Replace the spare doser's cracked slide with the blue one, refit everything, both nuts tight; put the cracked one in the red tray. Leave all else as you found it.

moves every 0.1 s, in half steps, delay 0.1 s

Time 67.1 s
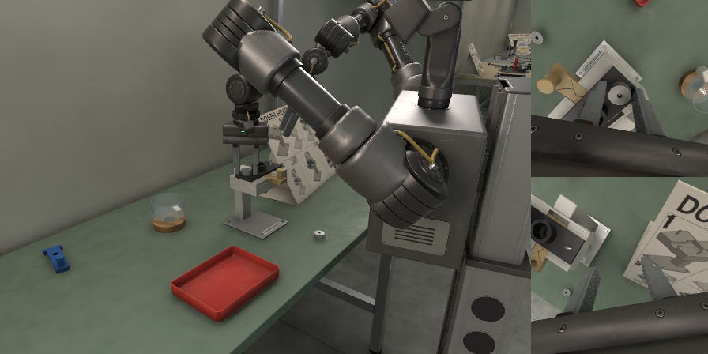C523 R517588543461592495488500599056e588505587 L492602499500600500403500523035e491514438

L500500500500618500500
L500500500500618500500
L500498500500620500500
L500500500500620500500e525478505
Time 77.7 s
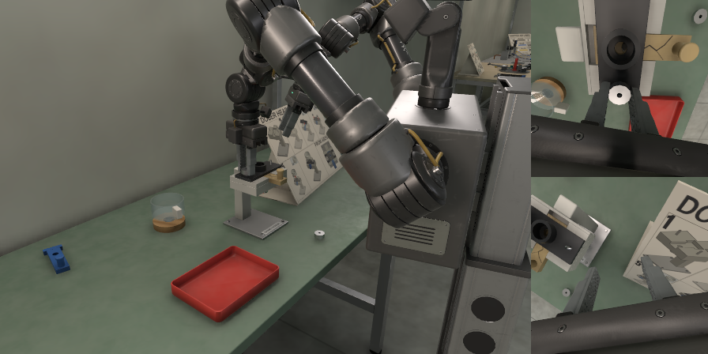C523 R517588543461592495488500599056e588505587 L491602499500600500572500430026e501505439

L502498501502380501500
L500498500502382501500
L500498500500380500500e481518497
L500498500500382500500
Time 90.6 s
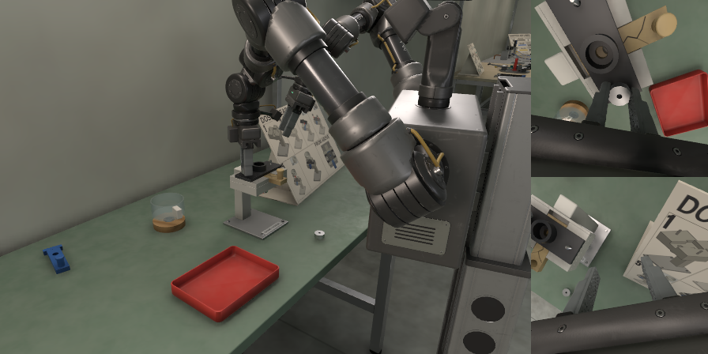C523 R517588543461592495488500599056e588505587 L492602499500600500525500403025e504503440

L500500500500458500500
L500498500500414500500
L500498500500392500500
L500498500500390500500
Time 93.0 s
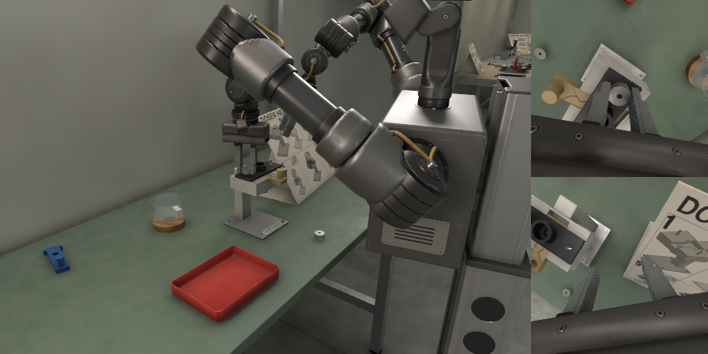C523 R517588543461592495488500599056e588505587 L491601499500600500402500521025e488518438

L500500500500390500500e503496499
L500500500500396500500
L500496500500432500500
L500492500
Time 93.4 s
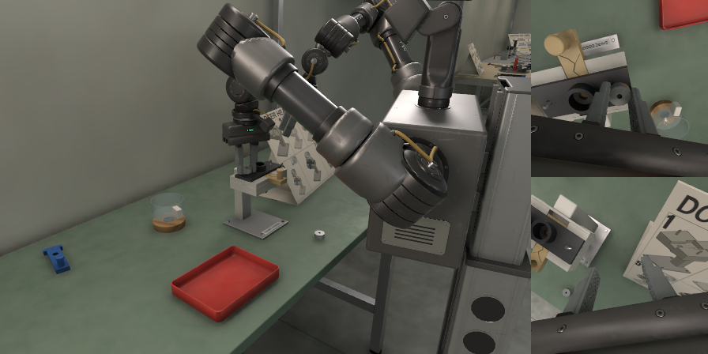C523 R517588543461592495488500599056e588505587 L492601499500600500413500451025e489517438

L500492500500496500500
hold
hold
hold
R486502467 L498482499
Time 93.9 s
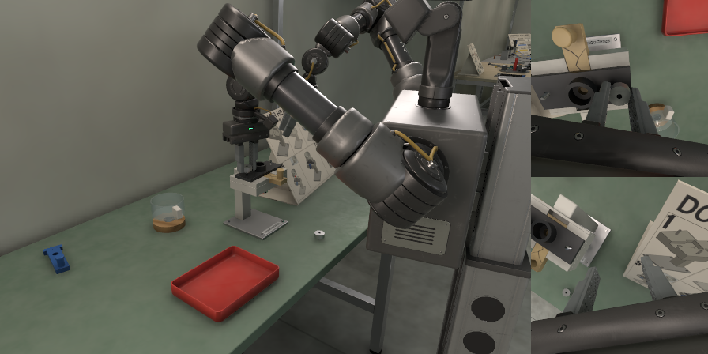C523 R517588543461592495488500599056e588505587 L492600499500600500415500447025e489517438

R472506434 L494466494500504500500
R462508408 L471476477503516499500
R458512399e421478420 L447502459501530498500e488494459
R453516394e419482412 L434534450500542500500
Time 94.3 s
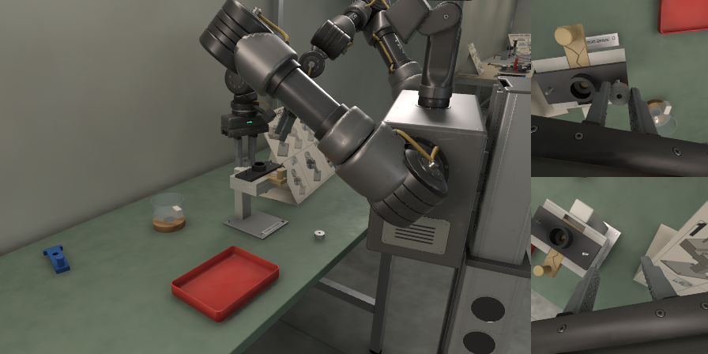C523 R513589533461592495488500599056e578502579 L490596498500600500413500450025e489515436

R454520401e421492415 L434556450500550500500
R461524421e432502433 L438572455500554500500
R469526444e446508449 L441578458500556500500
R482518470e471506475 L444578460499556502500
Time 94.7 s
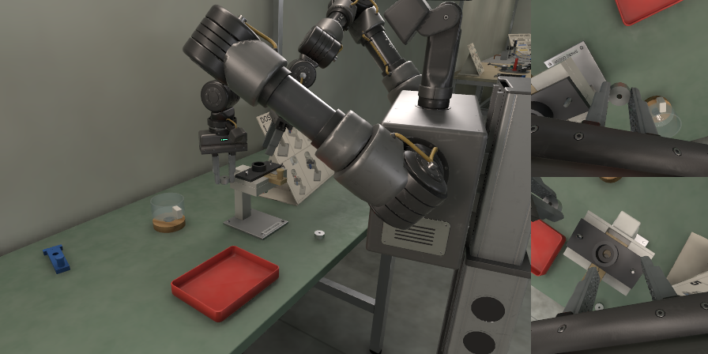C523 R504593513461592496488499599056e562500562 L476606488501600500402501482025e483519428

L447580459499556502500
L451584461499554502500
L453586465500554500500
L459588471502548501500e465566485
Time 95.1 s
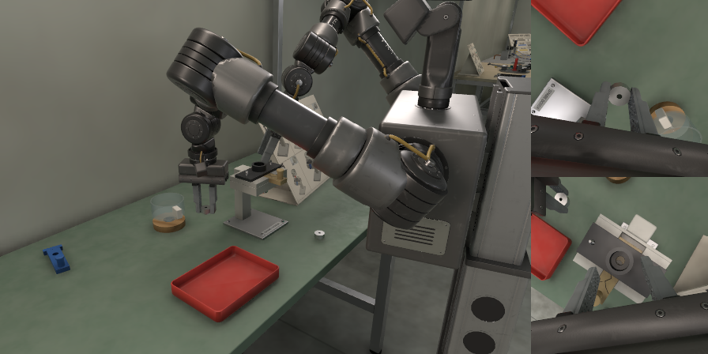C523 R501595509461592495488500599056e558501558 L465623480500600499402500520025e477528424

L468586475502538501500
L482572483500522500500
L490552492499510502500
L498528499
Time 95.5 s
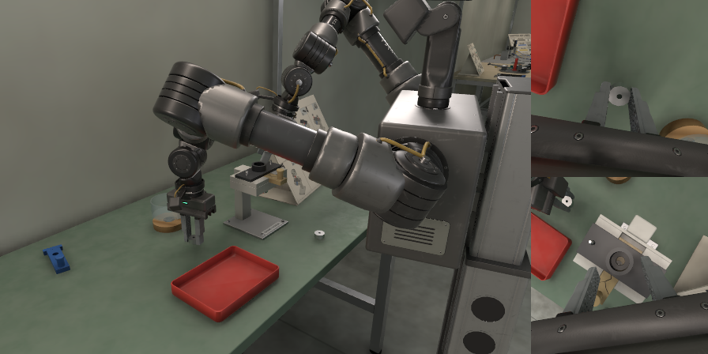C523 R501595509461592495488500599056e558501558 L458640475501600500411501546025e471540422

hold
hold
hold
R500500500
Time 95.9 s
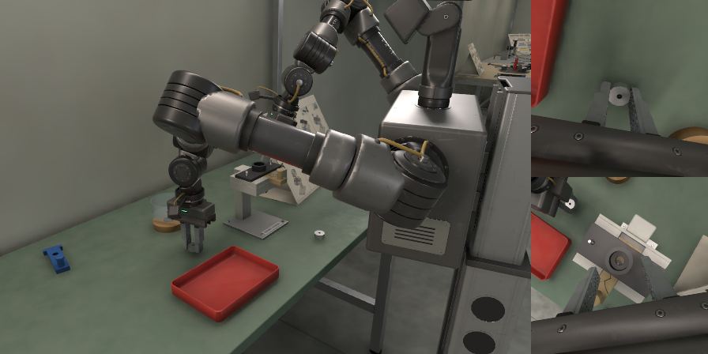C523 R501595509461592495488500599056e558501558 L458644474500600500412500547025e470542422

R500502500
R491516500 L500506500
R485530498 L500514500501500498500e493518496
R483532498
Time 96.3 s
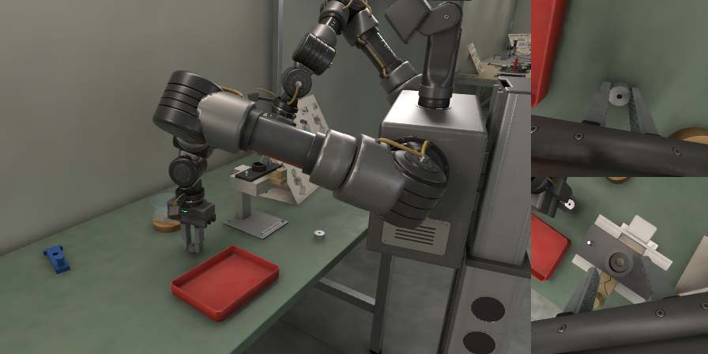C523 R500597509461592495488500599056e557502558 L458644474500600500412500547025e470543422

R488526498
R495514497
R500506500
R500500500
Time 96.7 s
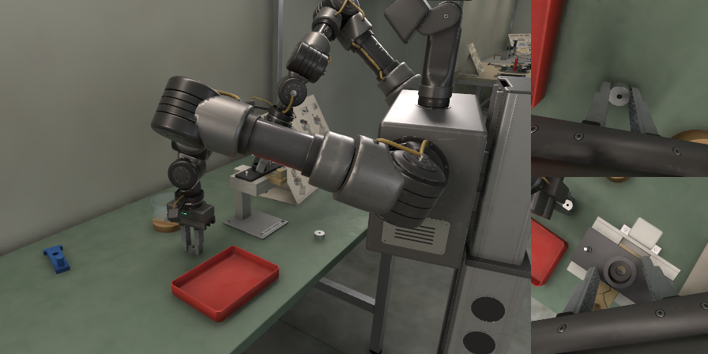C523 R498602509461592495488500599056e553505557 L458645475500600500412500547025e469544422

R500500500500498500460
R500500500500498500460
R500500500500500500460
R500500500500500500460
R500500500500500500462
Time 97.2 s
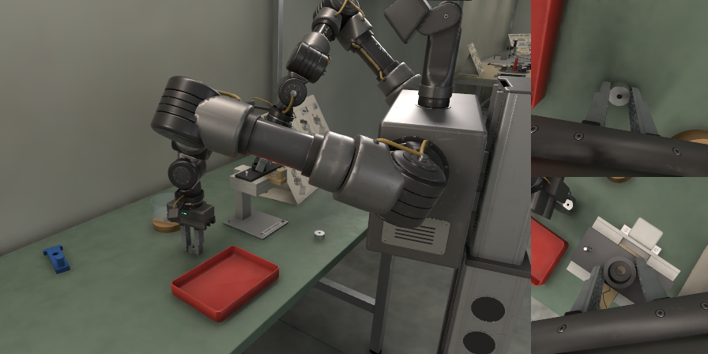C523 R498602509461592495487500599038e552505558 L458645475500600500412500547025e470544422

hold
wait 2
L500502500500500500512
hold
hold
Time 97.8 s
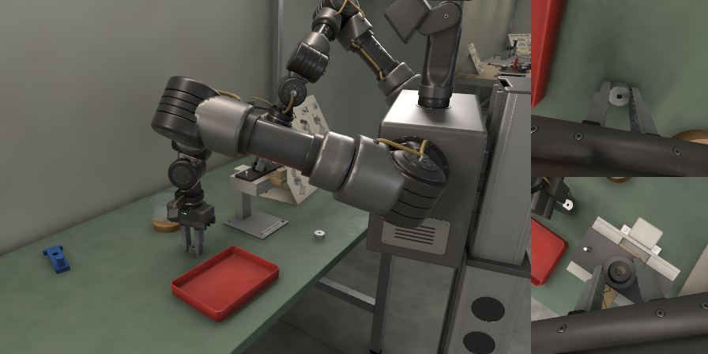C523 R498602509461592495487500599038e552505558 L458645474500600500412500547032e470544422

L500500500
R500492500 L502480501500502500513
R500482500 L502448501502504501500
R502468501 L505414503503516504500
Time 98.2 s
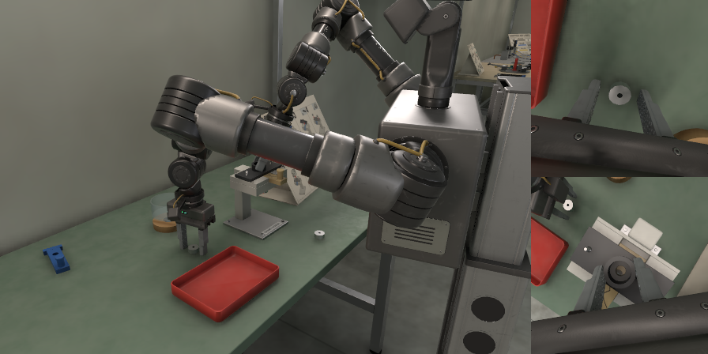C523 R498601509461592495487500599038e553505558 L458643475500600500412500548050e470544422

R506460506 L513394505503534506500
R516458525e545480522 L522388510505554512500
R533464557e563482548 L533390514506566515500e542412478
R545470580e573492570 L548396520505572516500e546414482
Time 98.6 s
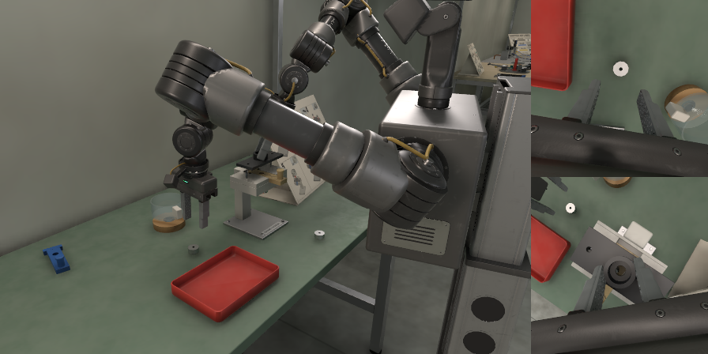C523 R500594512461592495487500599038e558502560 L461622476495600504428493569050e474530417

R552476593e580500583 L563402523502574517500e550418489
R553484595e583508582 L574416527499572518500e550428496
R552488593e584514576 L582428529499570518500e551436503
R545490584e580518567 L590440531498572520500e553440511
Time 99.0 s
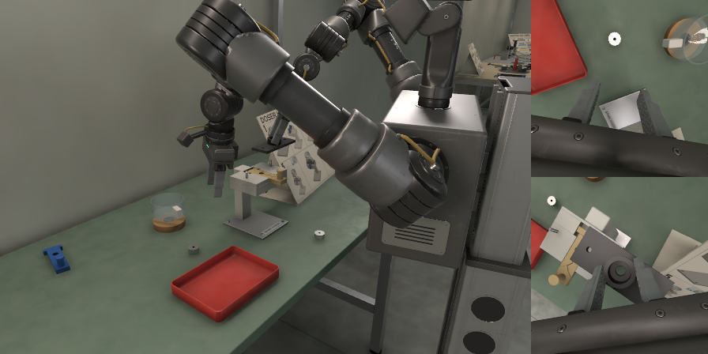C523 R510589530461592495487500599038e574502575 L474604481486598511473486595050e484514415

R539492570e567518553 L596448533497572521500
R527494547e545514534 L602458535496572523500
R513498523e522506514 L603464536494570524500
L603474536491566525500
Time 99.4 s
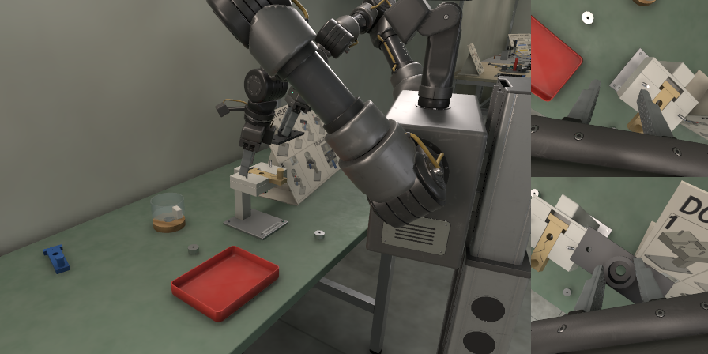C523 R517588543461592495487500599038e588505587 L494594487477596518525488596050e496502418

L604486539492560523500
L590508536495546518500
L560532528497526510500
L530538516498512504500
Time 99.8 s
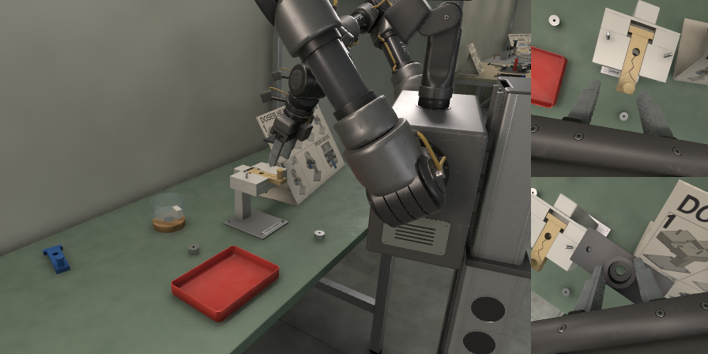C523 R517588543461592495487500599038e588505587 L513592495470593523560499580050e509495430

L510524508
hold
hold
hold
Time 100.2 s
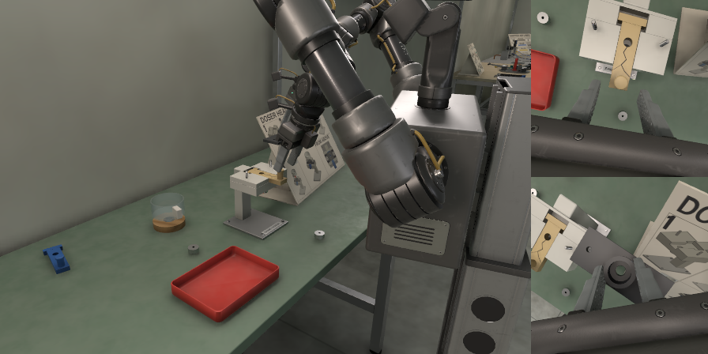C523 R517588543461592495487500599038e588505587 L515597496471593524562500578050e510497436

hold
L500500500
L496514503
L491538509
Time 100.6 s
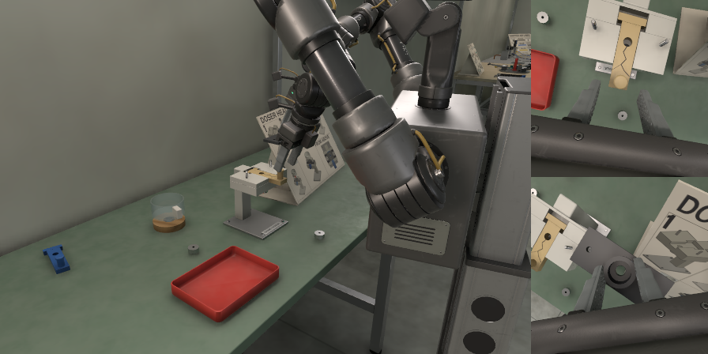C523 R517588543461592495487500599038e588505587 L515597496471593524562500578050e510497436

R500498500 L486552513499500502500e487528541
L484550512e489526537
L491532509
L496514503
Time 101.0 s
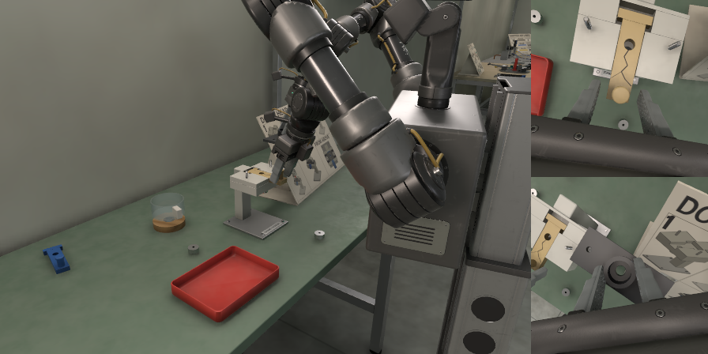C523 R517588543461592495487500599038e588505587 L513606499470593523562501578050e508502443

hold
hold
L500500500500500500460
L500500500500500500460
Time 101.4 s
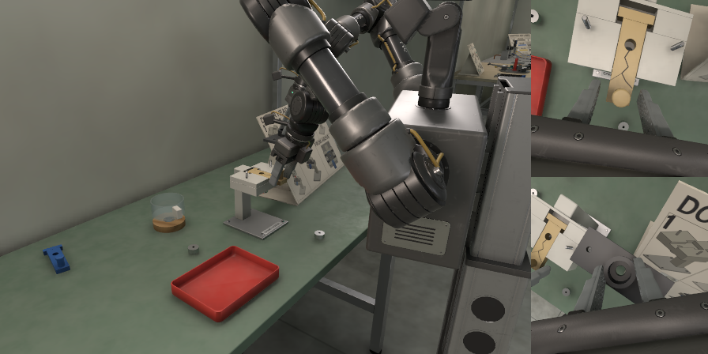C523 R517588543461592495487500599038e588505587 L513607499470593523562500578050e507503444

L500500500500500500460
L500500500500500500460
L500500500500500500469
hold
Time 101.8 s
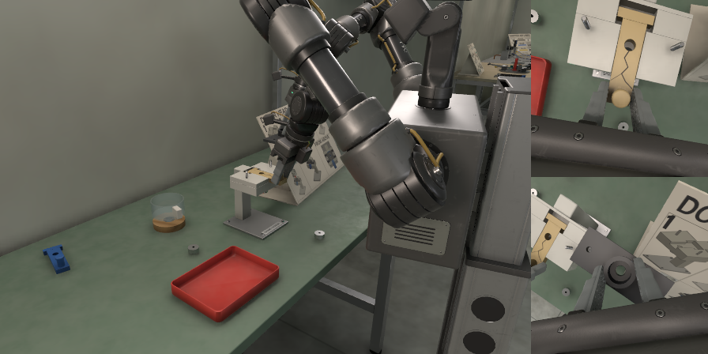C523 R517588543461592495487500599038e588505587 L512607499470593523562501578029e507503444

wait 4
L500486500
L501470498
L497444494500504500500
L492428482500508500500
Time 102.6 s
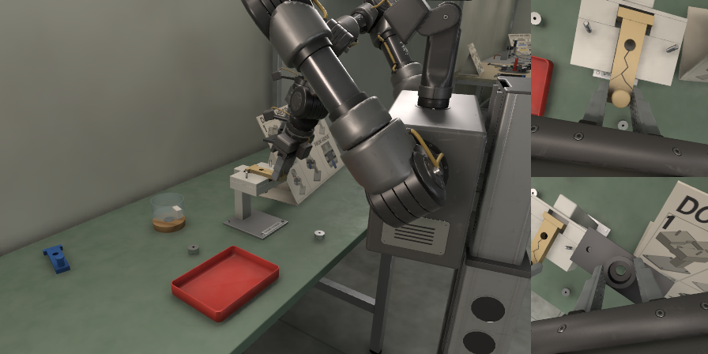C523 R517588543461592495487500599038e588505587 L513603499470593523562501578029e507501442

L477428455497518496500
L463444427496528495500e468482372
L451474407495534497500
L448500400496538498500
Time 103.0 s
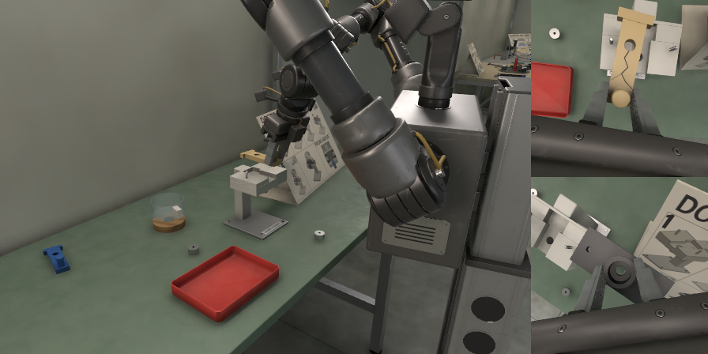C523 R517588543461592495487500599038e588505587 L507590488475594526573501568029e504496423

L449520401496540498500
L450530404496540498500e446556370
L450538404496540498500e455564370
L452542405499540497500e464572371
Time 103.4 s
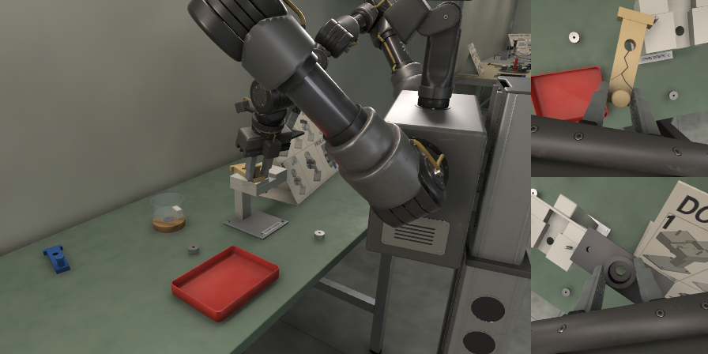C523 R517588543461592495487500599038e588505587 L497595469485594529589501545029e493504396

L452544405501540498500
L453548408500540500500
L454556409502540501500
L458562415502540501500
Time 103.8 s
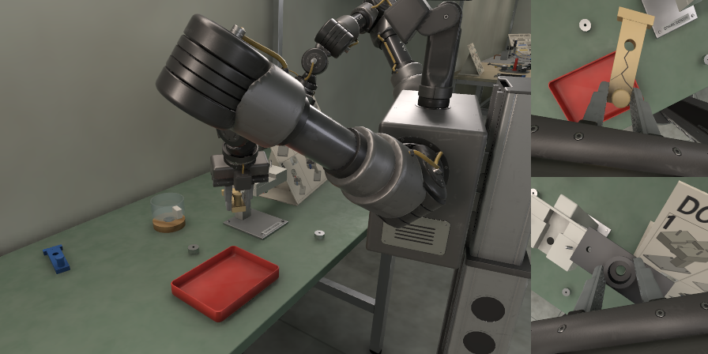C523 R517588543461592495487500599038e588505587 L487604450495594533598499518029e487520369

L461572421504540500500
L464580428504538502500e509582430
L472590443505532503500e505582450
L479594459504524502500e497582464
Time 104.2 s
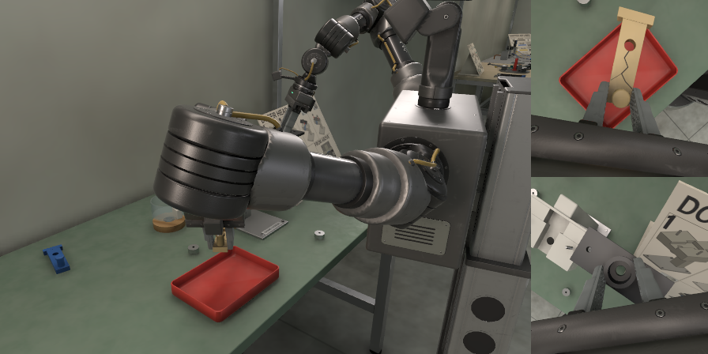C523 R517588543461592495487500599038e588505587 L479619434504593536600499492029e487540351

L488582475502514501500e493562484
L495562488
L499532497
L500510500
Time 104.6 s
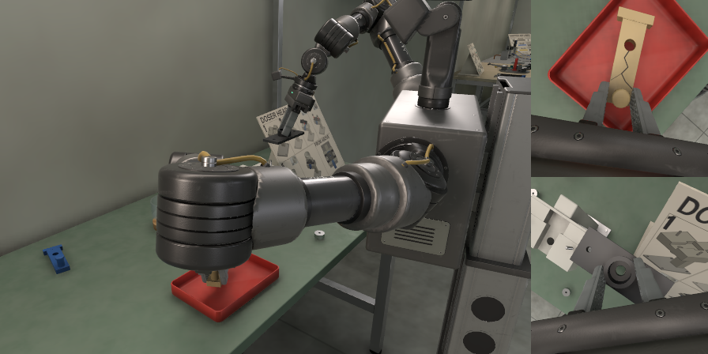C523 R517588543461592495487500599038e588505587 L477635430507593537599500483029e486552346

hold
hold
L499520502
L501542503
L501546503e489536503
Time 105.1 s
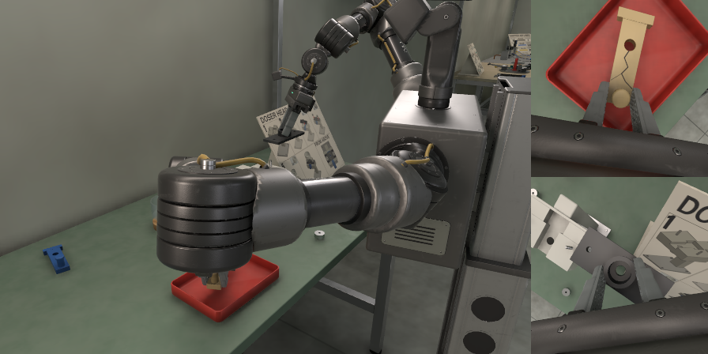C523 R517588543461592495487500599038e588505587 L476636430506593537599500483029e485554347

L500532500
L501516498
L500504500502500501500
hold
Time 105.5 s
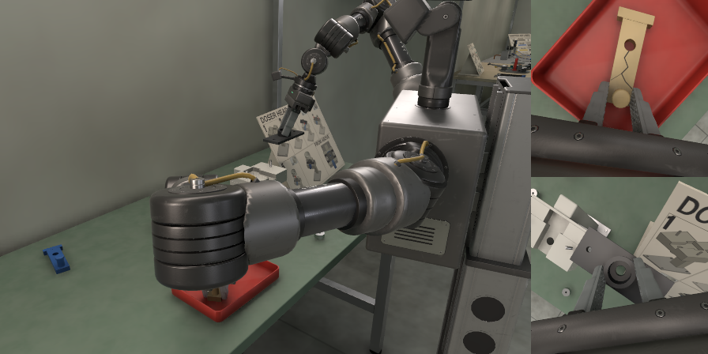C523 R517588543461592495487500599038e588505587 L476643430506592537599500483029e484559347

hold
hold
L500502500498500499517
hold
hold
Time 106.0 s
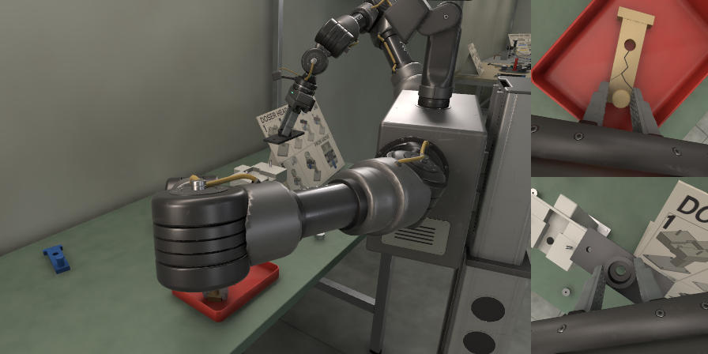C523 R517588543461592495487500599038e588505587 L476643430506592538599500483029e484559347

L502502501500500500500
hold
hold
L500482500500500500504
